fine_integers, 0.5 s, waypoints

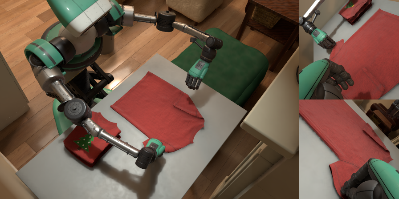R 670 -173 797, 0 1 -100, -19 98 1, 0, tips 14 54 121, 22 48 125, 3 48 126, -13 47 122, -28 49 109. L 630 212 904, 7 -1 -100, 9 100 0, 28, tips 15 -26 124, 21 -68 125, 4 -68 125, -12 -68 122, -28 -70 109. Base. Camera 912 -602 1952, -30 47 -83, 80 60 5
66989,-17292,79676,-2947,31256,218,0,1355,5359,12090,2192,4755,12478,314,4799,12597,-1263,4685,12196,-2769,4859,10936,63026,21190,90391,1307,30638,-64,2761,1476,-2551,12412,2079,-6818,12476,385,-6807,12495,-1246,-6810,12152,-2777,-7034,10894,0,0,0

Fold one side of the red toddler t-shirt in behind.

67034,-17373,79432,-2930,31267,203,43,1917,7780,10602,1861,2889,11534,530,3751,11998,-1263,4679,12196,-2705,4838,10919,62612,13720,86780,-313,30771,-151,2780,1501,-2489,12410,2076,-6812,12477,382,-6802,12498,-1296,-6835,12183,-2769,-7041,10891,2,-5,0
